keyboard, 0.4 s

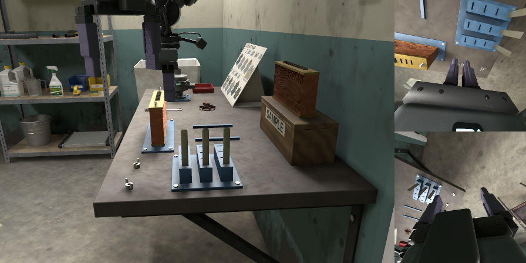R -114 59 495, 0 100 0, -73 0 -68, 94. L -77 180 822, 0 100 0, 6 0 -100, 15. Base. Camera 374, -1 33 95, 100 2 0

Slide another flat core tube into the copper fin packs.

L> d28 f1 s87
